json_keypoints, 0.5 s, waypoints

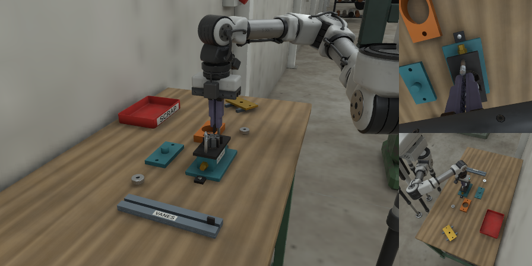R 597 -41 987, 0 0 -100, -100 0 0, 4. Base. Camera 347 662 1316, 35 -83 -43, -92 -38 -2
{"arm": {"points": [597.4, -40.8, 1107.5, 608.8, -40.8, 987.4, 585.1, -40.8, 987.5]}, "base": [0.0, 0.0, 0.000]}

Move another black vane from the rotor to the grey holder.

{"arm": {"points": [584.9, 40.9, 1137.5, 593.9, 45.3, 1017.5, 576.0, 36.3, 1017.5]}, "base": [-0.1, 0.0, 0.000]}
